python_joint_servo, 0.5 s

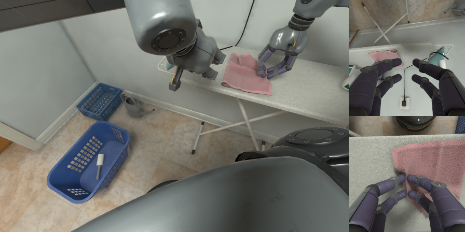R joints 33 123 -46 102 -64 77 123, 410 -591 925, 0 0 -100, 71 71 0, 2, tips 22 -12 175, 22 9 174, -22 11 175, -22 -10 175. L joints 109 20 -83 115 -100 62 139, 421 -249 1050, 41 -58 -71, 82 57 0, 25, tips 22 22 176, 22 -22 176, -22 -22 176, -22 22 176. Torso joints 502. Camera 115 -29 1312, 52 -22 -83, -40 -92 0
right.servo_j([0.571, 2.150, -0.799, 1.785, -1.122, 1.345, 2.145])
right.gripper.move(0.002)
right.move_thumb(0.022, -0.012, 0.175)
right.move_index(0.022, 0.009, 0.174)
right.move_middle(-0.022, 0.011, 0.175)
right.move_ring(-0.022, -0.010, 0.175)
left.servo_j([1.910, 0.344, -1.449, 2.000, -1.746, 1.078, 2.426])
left.gripper.move(0.025)
left.move_thumb(0.022, 0.022, 0.176)
left.move_index(0.022, -0.022, 0.176)
left.move_middle(-0.022, -0.022, 0.176)
left.move_ring(-0.022, 0.022, 0.176)
torso.move(0.502)

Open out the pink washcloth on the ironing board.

right.servo_j([0.662, 2.244, -0.986, 1.760, -1.088, 1.306, 1.971])
right.gripper.move(0.000)
right.move_thumb(0.022, -0.006, 0.172)
right.move_index(0.022, 0.002, 0.172)
right.move_middle(-0.022, 0.002, 0.171)
right.move_ring(-0.022, 0.000, 0.171)
left.servo_j([1.911, 0.343, -1.449, 1.999, -1.747, 1.079, 2.427])
left.gripper.move(0.026)
left.move_index(0.022, -0.023, 0.176)
left.move_middle(-0.022, -0.023, 0.176)
left.move_ring(-0.022, 0.023, 0.176)
